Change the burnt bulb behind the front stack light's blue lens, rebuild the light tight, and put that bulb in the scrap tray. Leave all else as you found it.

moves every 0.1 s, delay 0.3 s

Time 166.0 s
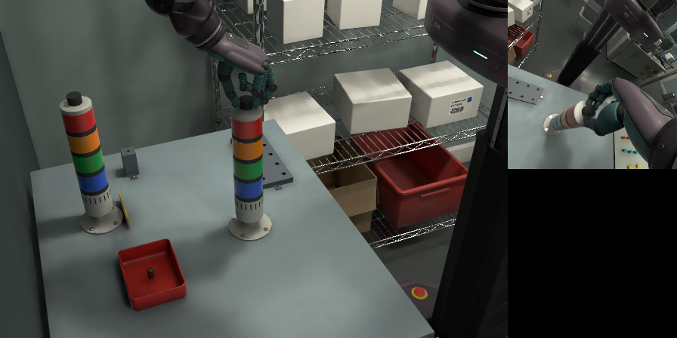C537 R496633476500600500600500505018t514530624i524563624m506562624r490540560l479539554e542536450

R502499501499570500500
R502499501499571499500
R502499501499571499500t505521493r499501499l500501499
R502499500500571500500
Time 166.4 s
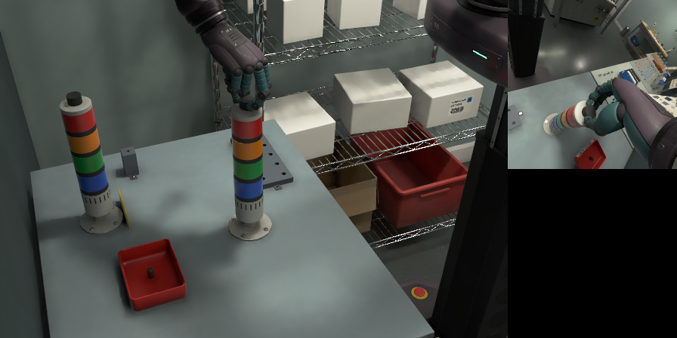C537 R496633476499600500576501435018t513530624i523563625m506562624r490541557l479540552e538533458

R502499500500570500500
R502499500500570500500
R502500500499570500500e532476484
R502500500499570500500
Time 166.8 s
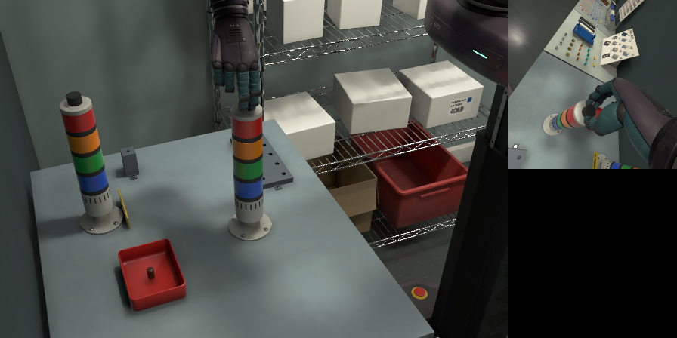C537 R496633477500600500506500400018t514530624i523563625m506562624r490542556l478541551e541526461

R502500500500570500500
R502499500500570500500e545484472
R502499500500570500500
R502499500500570500500
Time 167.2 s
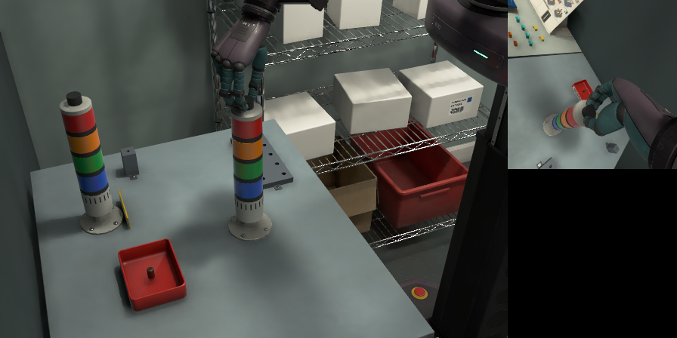C537 R496633477500600500433500426018t514529624i523563625m506562624r490542556l478541551e551518457

R501500500500571500500
R501500500500571500500t506522492i499491497r500501500
R501499500500570501500
R501499500500570500500e501505493
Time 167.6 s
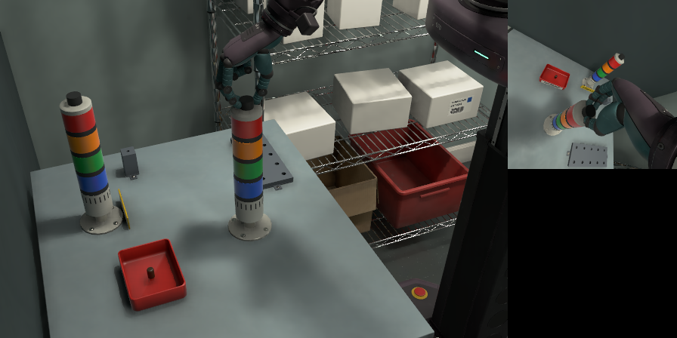C537 R496633477500600500400500496018t514529624i523563625m506562624r490542556l478541551e565513449

R501500500500570500500
R501500500500570499500m500494498e480517495
R501500500500570499500
R501500500500570499500
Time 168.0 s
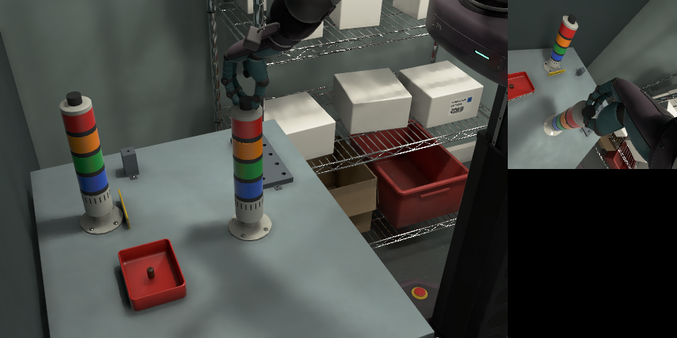C537 R496633477499600499428500569018t514529624i524563625m506562624r490543556l478541551e572512445

R500500500500570499500
R500500501499570499500
R500500501499570500500
R500500501499570500500
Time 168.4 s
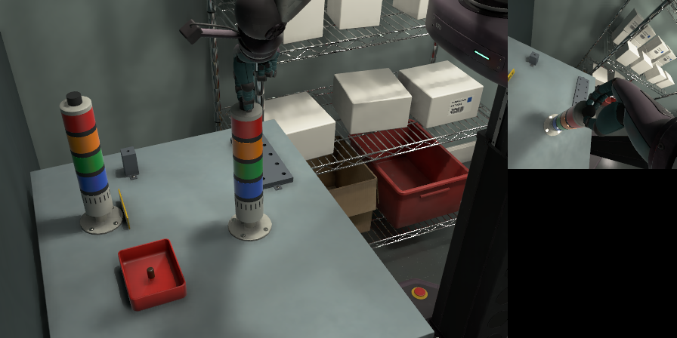C537 R497633477499600500500500600018t515530624i524563625m506562624r490543556l478541551e564518443

R501500502499570499500e459522527
R501500502499569499500
R501500502499563499500
R501500502499557499500
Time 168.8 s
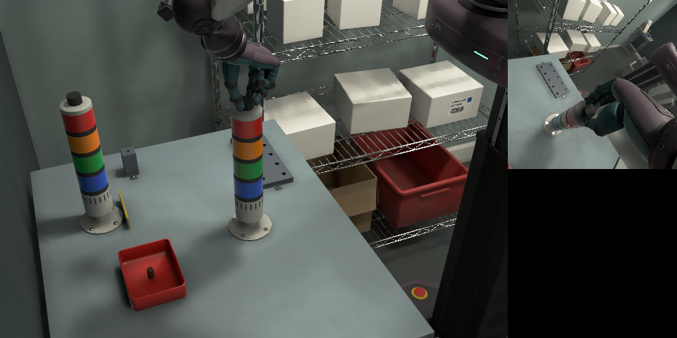C537 R496633476499600500572501570018t515530624i524564625m506562624r490543556l478541551e551528446

R502500503499551499500e486515507
R502500503499544499500e494531484
R503500503500537499500e500553463
R502500502500529500500e504564458
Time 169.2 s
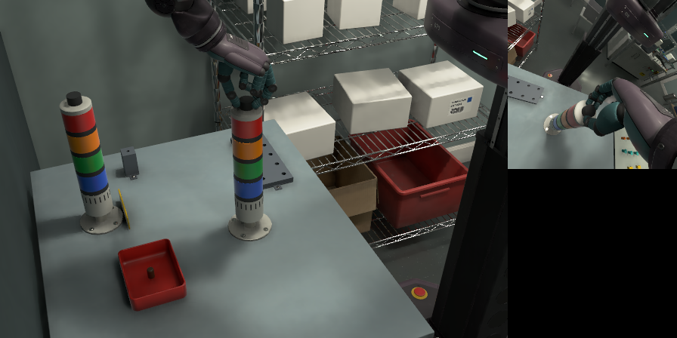C537 R496633476500600500600500506018t515530624i524563625m506562624r490543556l478541551e541533455

R502499501500518501500e503551470
hold
hold
hold
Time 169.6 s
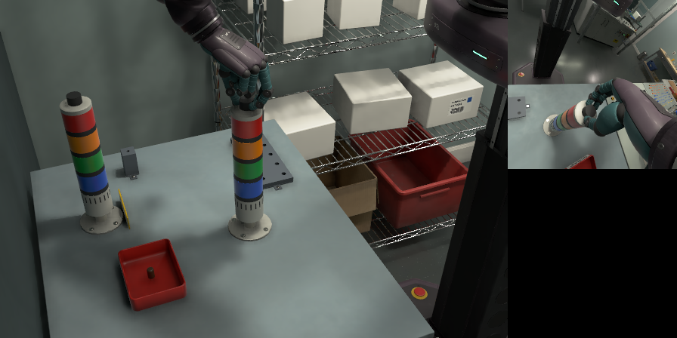C537 R496633476501600500594499465018t514530624i524563625m506562624r490543556l478541551e540546447

hold
Rt505519495i498492498m500494498
R502500502500499500500t502508498i499497499m500498499
R502500502500497500500t500499500i500501500m500501500
R502500502500494500500t500497500i500503500m500503500
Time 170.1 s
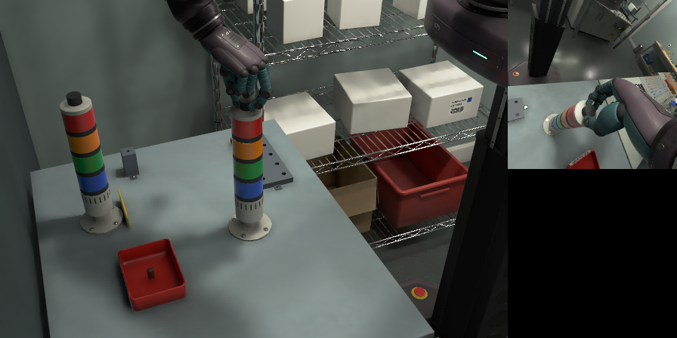C537 R496633476500600500592500462018t515530624i524563625m506562624r490543556l478541551e541553443

R501500501500489500500t500496500i500505500m500505500
R501499501500481500500t500495500i500507500m500508500r500499502l500499501
R501499501500469500500i500505500r500498506l501498505
R501499501500457500500m500504501e516508481
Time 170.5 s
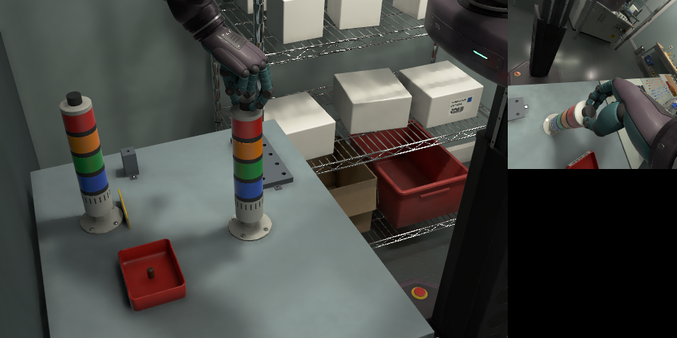C537 R496633476500600500593500464022t515527624i524565625m506563624r490543556l478541551e541553442

R501499501500445500500i500501501r500499503l500499503
R501499500500438500500r500500502l500500502
R501499500501433500500r500500502l500500502e541502465
R501499501501432500500
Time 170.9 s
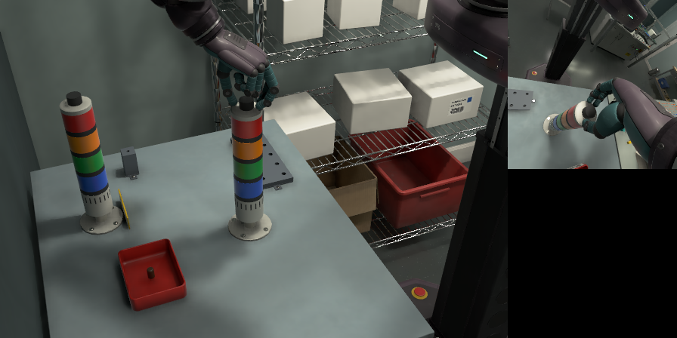C537 R497633477500600500600500494033t514523624i524571625m506571625r490541561l479539555e544554439

R501499501501431500500r500500502l500500502
R501499502501431500500r500500502e556489470
R501499502501431500500r500500502l501500502
R501499502501431501500
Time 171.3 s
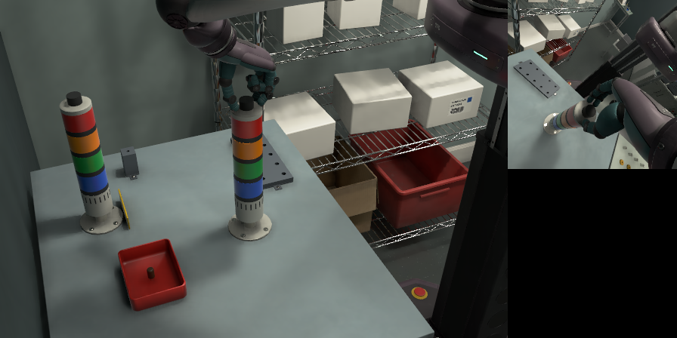C537 R497633476499600499578501563034t514522624i524571626m506571625r490541563l478539557e556554429

R501499501501431501500
R501499501501431501500
R501499502501431501500
R502500503501432501500
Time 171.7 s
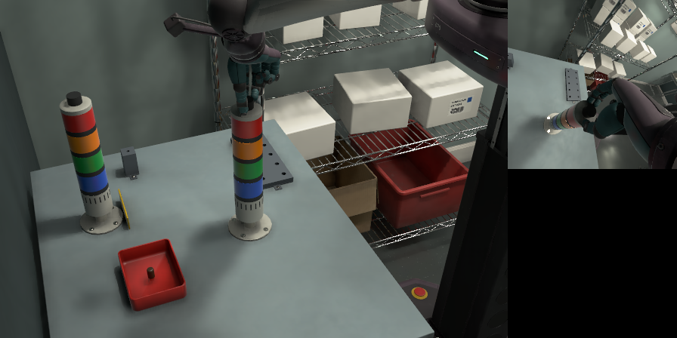C537 R496633476500600499510501600034t514522624i524571626m506571625r490541566l479539560e574549421

R502500503500437501500
R502499502500442501500
R501498500500447502500e458436600
R500497498499450502500m500502501e462455596
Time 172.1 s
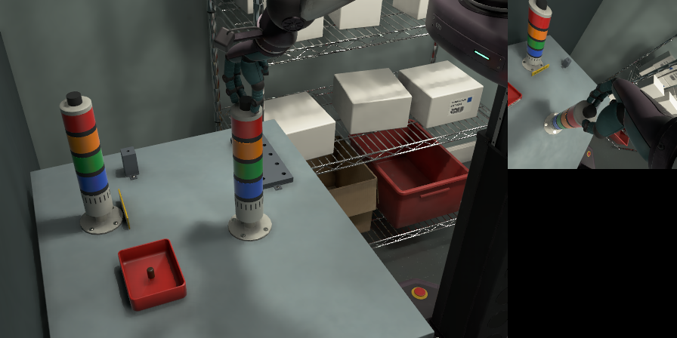C537 R496634477501600499436501577034t514522624i524571626m506571625r490541566l479539560e580529427

R500497497498452502500
R501497497497453501500m500502501e471479588
R502498498498455500500
R501498499498457500500m501502500
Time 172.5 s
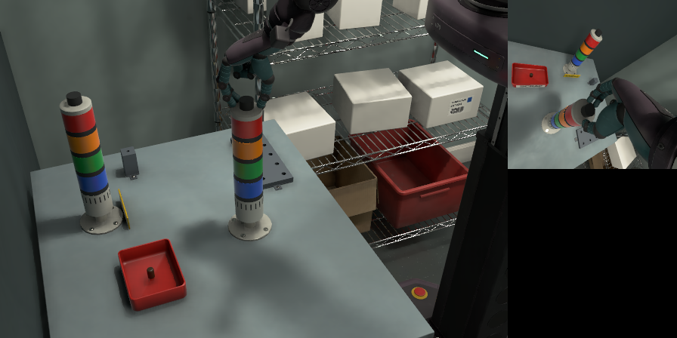C537 R497634478501600502403501524034t514522624i524572626m506570625r490541566l479539560e566506457

R501498500498458500500m501501500
R500498501498460500500
R500498502498462501500m500499500e490507555
R500498503499464501500e490508524
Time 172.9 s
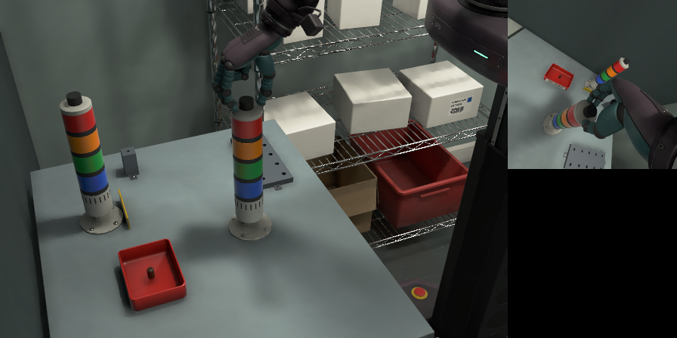C537 R497633476500600501404501471034t514522624i524572626m506572626r490541566l479539560e557501483

R501499502499461500500e488509499
R502500500500452499500
R503501501500442499500
R504501503501435499500
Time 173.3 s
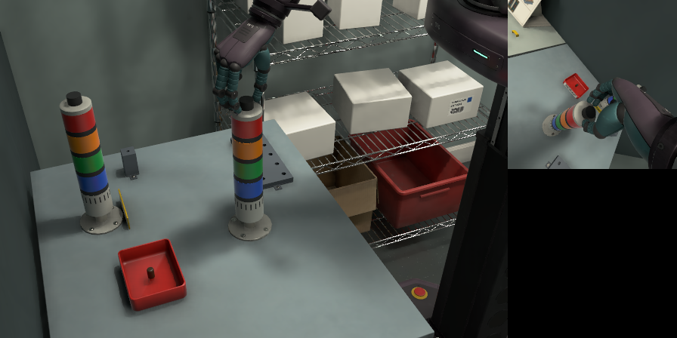C537 R496633476499600500426499432034t514522624i524572626m507572626r490541566l479539560e553502503

R504500504501432499500
R503500503501431499500
R502500502501431499500
R501500502501431499500e475530475
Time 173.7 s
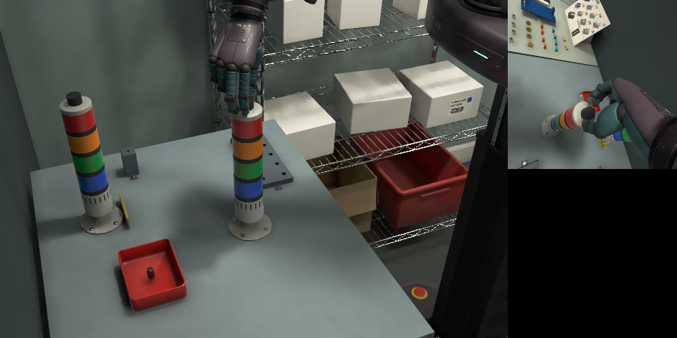C537 R496633476498600499469499405034t515522624i524572626m507571625r490541566l479539560e546508500

R500500502500434499500e481529458
R500500501500441499500e488526447
R501499499500453500500e494521447
R501499498500471500500
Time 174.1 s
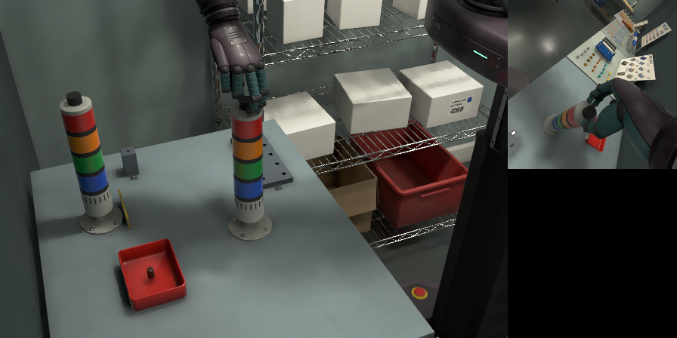C537 R497633477499600500555500416034t515522624i524572626m507571625r490541566l479539560e538517495

R501499499500486500500
hold
hold
hold
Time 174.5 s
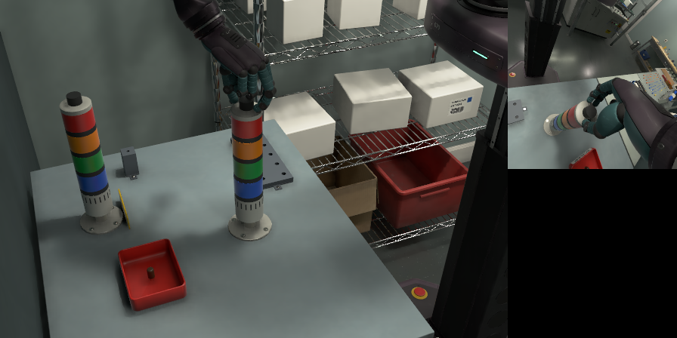C537 R496633477500600500592500460034t515522624i524572626m507571625r490541566l479539560e535523479

hold
hold
R501499500t500507501i500494500m500491500e500502495
R501498500t500511501m500489500e501502493
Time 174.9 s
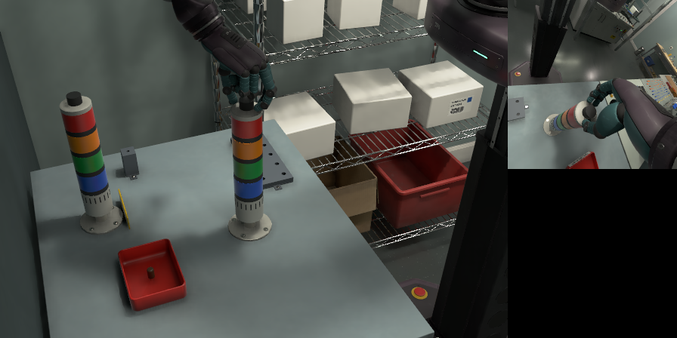C537 R496633477500600500593500464034t515522624i524572626m507571625r490541566l479539560e535524478

R501498500500501500500t500510500i500493499m500494499e501503491
Rt500503500i500493500m500496500e501503492
R502499501500504500500t501511497i499495499m499494498l500500499
R502499501500507500500t503529489i498487496m499485494r500500498l500500498
R501499501500515500500t504535485i498486494m499484492r500500497l500500497
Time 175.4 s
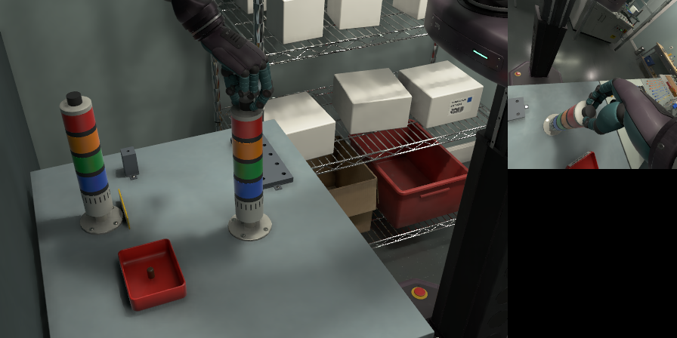C537 R496633476500600500593500463021t515528625i524566626m507564626r490541566l479539560e536524476

R502499501500523500500t504529488i498488495m499487493
R502499501500535500500t505531487i498486495m499484493r500500497l501501497
R502499500500545500500t505532487i497486495r500500497
R502499500500556500500t505535485i497484495m499483493l501501498
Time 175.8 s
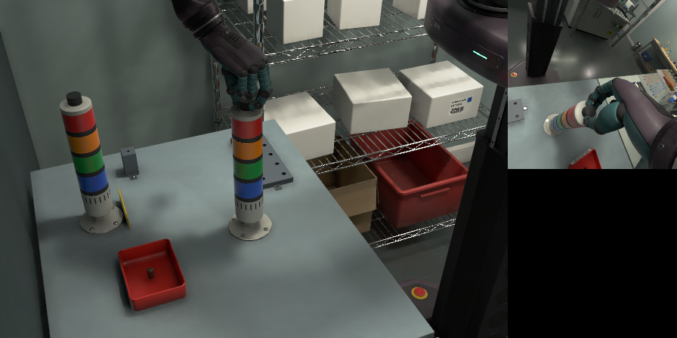C537 R496633476500600500590500456017t514530625i524562625m507562625r490541564l479539558e536524476

R502499501500563500500t505534486i497485495r500500497l500500498
R502499500500566500500t505532487i498487495m499485493l500500498
R501499500500568501500t505529489i498488496m500487494r500501497l500500498
R501499500500568501500t505526491i498490497m500488495l500501498
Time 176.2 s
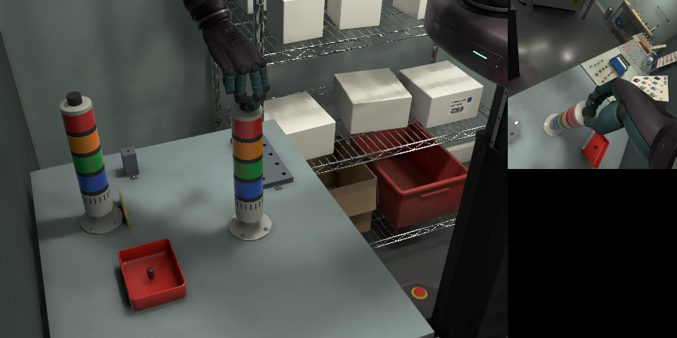C537 R496633476500600500561500421017t514529624i524562625m506562625r490540561l479540555e538521479

R501499500500569501500t504524492i498491497m500489495r500501498
R501499500500569500500t504523493i498492497m499490496r500501498
R501499500500568500500t503521493m499491496l500501499
R502499500500565500500t503521494i499493498r499501499
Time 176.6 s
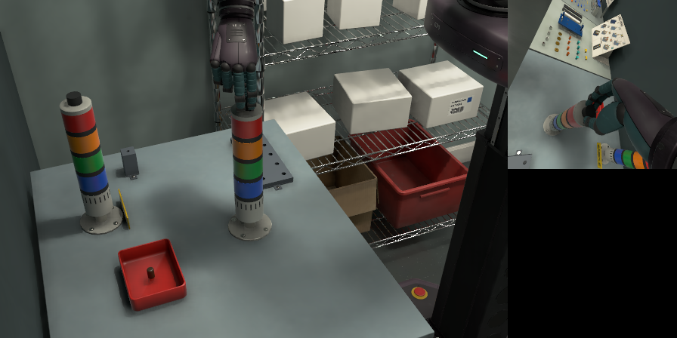C537 R496633476500600500489500401017t514529625i524562625m506561625r490541558l479541552e544512481

R502499501500563500500t503522493r499501499
R503499501500562500500t504526491i499491497m500491496
R503500501500561500500m500490496
R503500501501563500500
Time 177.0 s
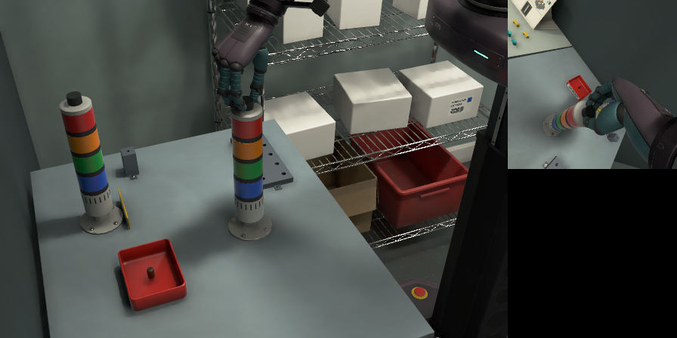C537 R496633476500600500423500437018t514528625i523562625m506561625r490542556l478542551e554505479

R502499500501565500500t504526491i498490497
R502499500500567500500t503527490i498489496m500489495
R502499500500568501500e535547424
R502499500500568501500
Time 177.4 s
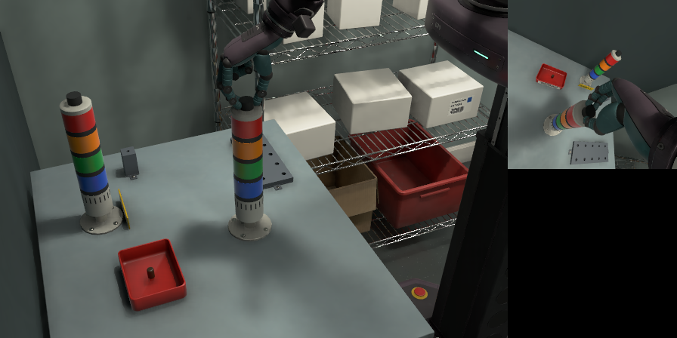C537 R496633477500600500400500493017t514529625i524562625m506561625r490543556l478542551e563505462

R501499500501568501500
R501499500501568500500
R501499500501568500500
R501499500500568500500
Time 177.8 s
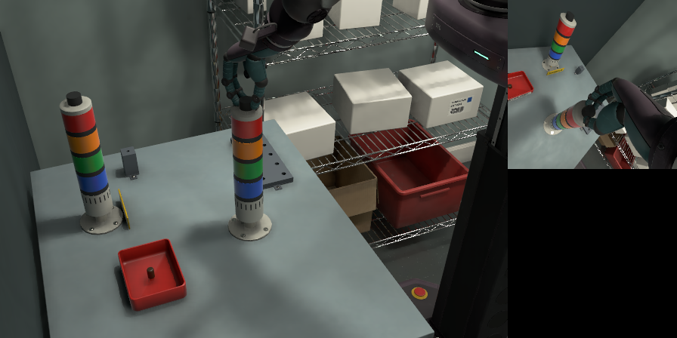C537 R496633477500600499430501571017t514529624i525562625m507561625r490543556l478542551e575518437

R501499500500568500500
R501499500499568499500
R501499501499569499500t505527490i497488496m499487494
R501499501499569499500
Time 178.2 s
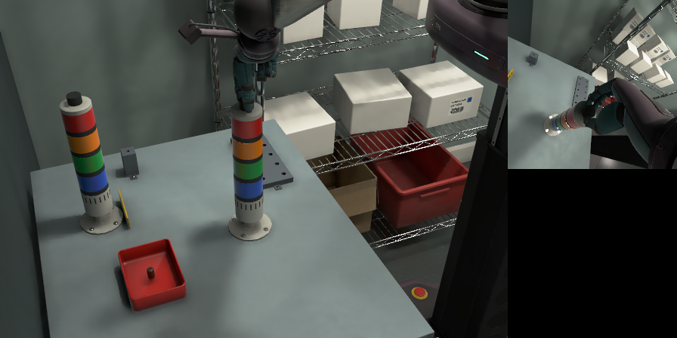C537 R497633477499600500500500600017t514529624i525562625m507562626r490543556l478542551e571533429

R501499501499568499500t505528490
R501499501499568499500
R501499501499568499500t505529489i498487495m499487494
R501499501499563499500
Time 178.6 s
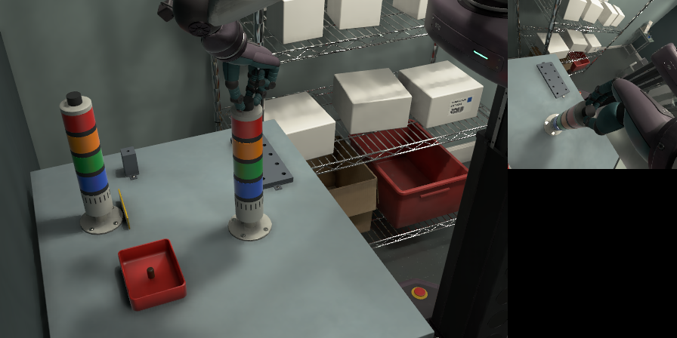C537 R497633476499600500571501570017t514530624i524562625m506562625r490543556l478542551e555541434

R501499501499554499500t504528490e481507519
R502499501499542499500e490522501
R502499501499526500500t504529489
hold
